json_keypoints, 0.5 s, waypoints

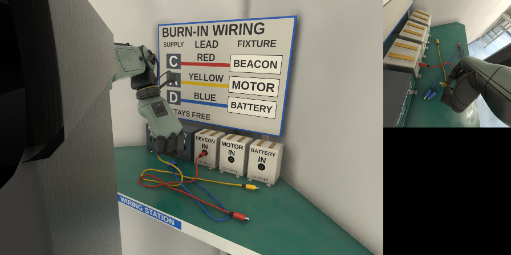R 462 -230 60, 30 -3 -95, -89 -36 -27, 0, tips 23 44 127, 25 67 130, 8 54 76, -14 52 67. Base. Camera -172 -136 327, 93 -24 -28, -24 -97 2
{"arm": {"points": [425.8, -226.1, 174.7, 470.6, -226.5, 62.9, 452.7, -233.7, 57.5], "thumb": [23.0, 44.1, 127.3], "index": [25.3, 66.7, 130.0], "middle": [8.3, 54.3, 75.9], "ring": [-13.7, 52.2, 67.3]}, "base": [0.0, 0.0, 0.000]}

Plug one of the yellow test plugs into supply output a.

{"arm": {"points": [512.4, -162.4, 148.3, 567.2, -135.0, 44.7, 553.4, -146.8, 36.2], "thumb": [25.9, 64.8, 115.2], "index": [28.8, 45.6, 115.9], "middle": [8.3, 54.2, 76.0], "ring": [-13.7, 52.1, 67.4]}}
